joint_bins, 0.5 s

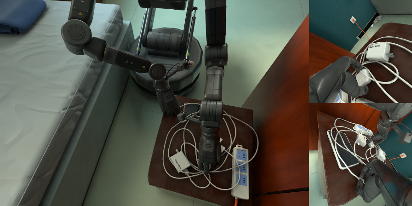R joints 101 0 -116 88 30 -51 80, 516 144 401, 0 0 -100, 78 63 0, 0, tips 18 36 106, 18 57 108, 6 44 64, -10 41 57, -21 41 52. L joints 52 13 -5 80 3 -63 -2, 706 310 417, 5 21 -98, -100 3 -5, 51, tips 15 -14 124, 23 -79 126, 6 -80 125, -10 -40 66, -22 -39 60. Torso joints 17. Camera 887 205 1147, -47 -18 -87, -22 97 -8

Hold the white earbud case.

130 129 130 132 130 125 127 0 128 128 128 129 127 128 128 128 127 128 128 127 128 129 127 128 128 128 128 128 128 128 134 128 128 128 129 128 127 128 129 128 128 128 128 128 128 128 128
